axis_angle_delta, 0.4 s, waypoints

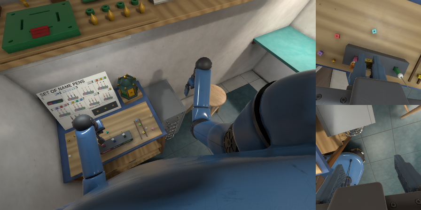R 485 -415 226, 0 0 -100, 0 -100 0, 94. L 449 205 175, 18 4 -98, 19 -98 -1, 14. Base. Camera 92 -24 927, 47 -18 -87, -35 -94 0

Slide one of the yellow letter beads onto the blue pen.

right position: 0.0 0.0 0.0
left position: -3.8 -4.6 1.8; rotation: -0.08 0.06 -0.99 3.7; gripper: 1.0
base: 0.0 0.0 0.0
